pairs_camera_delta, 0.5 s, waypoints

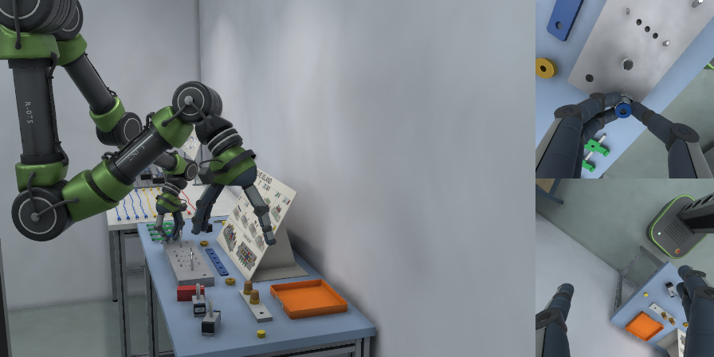R -62 94 1035, 0 98 21, -88 -10 47, 126, tips 0 -75 146, 12 74 147, -12 74 147. L -332 196 1953, 1 98 21, -69 16 -71, 10, tips 0 14 144, 12 -13 146, -12 -13 146. Base. Camera 1453, 0 -98 -21

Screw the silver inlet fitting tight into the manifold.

R: position x=+0 y=+0 z=+0 rotation rx=+0.2 ry=+0.0 rz=-0.1 thumb thumb_x=+0 thumb_y=+0 thumb_z=+0 index index_x=+0 index_y=+0 index_z=+0 middle middle_x=+0 middle_y=+0 middle_z=+0 | L: position x=-1 y=-2 z=+2 rotation rx=+0.4 ry=+54.1 rz=+11.9 grip=-10 thumb thumb_x=+0 thumb_y=-13 thumb_z=-5 index index_x=+0 index_y=+11 index_z=-4 middle middle_x=+0 middle_y=+12 middle_z=-4 | base forward=+0 left=+0 turn_left=+0.0
